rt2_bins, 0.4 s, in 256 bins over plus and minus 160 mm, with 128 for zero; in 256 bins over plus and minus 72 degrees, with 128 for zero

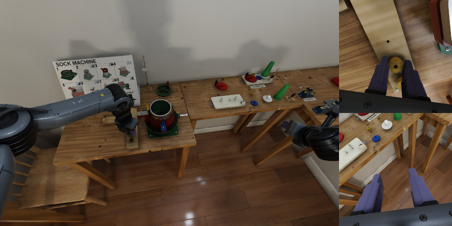R 583 -443 228, 69 -28 -67, -37 -93 0, 45. L 586 251 46, 0 0 -100, -26 -96 0, 25. Base. Camera 234 8 715, 60 6 -80, 11 -99 0

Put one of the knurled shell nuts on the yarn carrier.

0 128 128 128 128 128 128 134 128 128 136 128 128 128 255 128 128 128
